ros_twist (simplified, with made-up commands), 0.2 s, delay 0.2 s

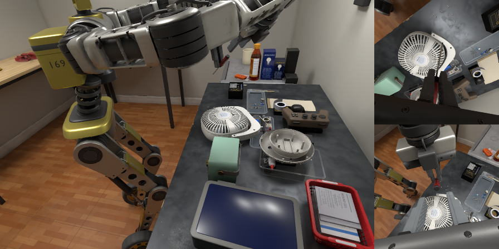R 484 -177 1091, -15 70 -70, 95 29 9, 36. L 462 -79 1007, 14 -13 -98, 95 29 10, 9. Base. Camera 179 -799 1271, 16 81 -57, 97 -25 -8

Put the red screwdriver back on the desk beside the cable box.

right_twist: {linear: {x: 0.000, y: 0.000, z: 0.000}, angular: {x: 0.00, y: 0.00, z: 0.00}}
right_gripper: {position: 0.036}
left_twist: {linear: {x: 0.000, y: 0.000, z: 0.000}, angular: {x: 0.00, y: 0.00, z: 0.00}}
left_gripper: {position: 0.000}
cmd_vel: {linear: {x: 0.000, y: 0.000}, angular: {z: 0.06}}
